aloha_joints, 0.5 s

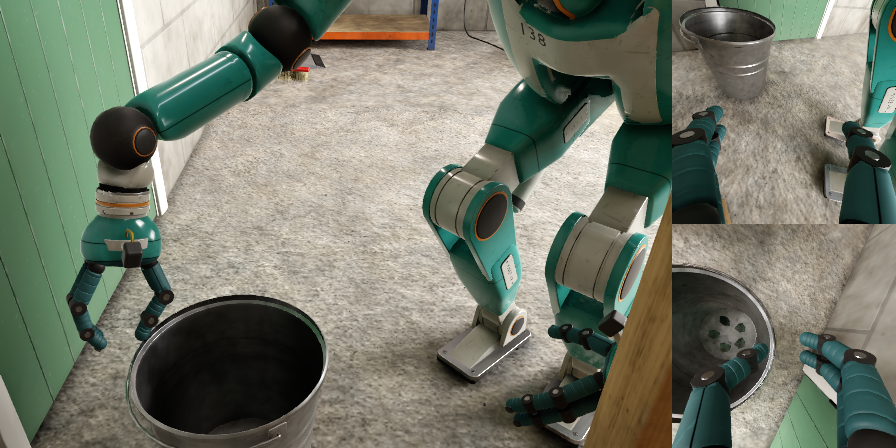R joints 66 35 -16 64 41 -65 29, 662 -244 367, 30 18 -94, 93 -27 25, 34, tips 0 -26 146, 12 25 147, -12 25 147. L joints 15 14 3 89 77 -70 -10, 284 123 302, 12 -84 -53, -97 -21 11, 126, tips 0 75 145, 12 -74 147, -12 -74 147. Torso joints 190. Camera 844 321 847, -59 -61 -52, -72 70 0
[0.255, 0.247, 0.056, 1.556, 1.338, -1.214, -0.176, 1.00, 0.000, 0.075, 0.145, 0.012, -0.074, 0.147, -0.012, -0.074, 0.147, 1.160, 0.603, -0.287, 1.116, 0.718, -1.132, 0.509, 0.27, 0.000, -0.026, 0.146, 0.012, 0.025, 0.147, -0.012, 0.025, 0.147, 0.190]

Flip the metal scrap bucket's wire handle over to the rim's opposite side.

[0.256, 0.278, 0.040, 1.626, 1.358, -1.188, -0.151, 1.00, 0.000, 0.075, 0.145, 0.012, -0.074, 0.147, -0.012, -0.074, 0.147, 1.156, 0.626, -0.241, 1.236, 0.691, -1.193, 0.540, 0.27, 0.000, -0.026, 0.146, 0.012, 0.025, 0.147, -0.012, 0.025, 0.147, 0.139]
